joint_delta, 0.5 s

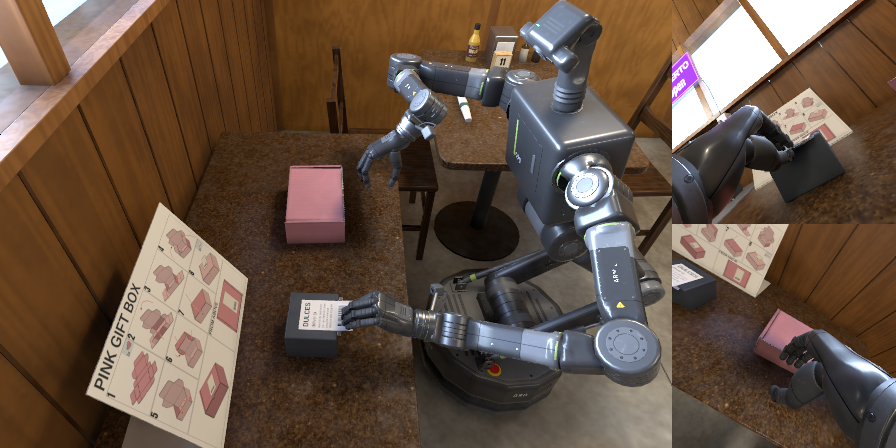R joints 99 30 -79 123 54 -91 95, 475 -19 152, 6 20 -98, 100 -4 5, 44, tips 15 17 124, 21 76 125, 4 76 125, -12 77 122, -27 79 109. L joints 47 73 -66 106 -74 -37 145, 591 332 82, 86 -19 -47, -46 10 -88, 0, tips 15 -37 125, 21 -52 126, 4 -52 126, -13 -52 122, -28 -57 109. Torso joints 173. Base. Camera 662 897 899, -6 -72 -70, -100 8 0

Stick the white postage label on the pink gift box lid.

R500500500501500499501501t500500500i500500500m500500500r500501500l500500500 L516524519533542515470499t506459476i497526487m501512493r502511496l500507500 B500500500
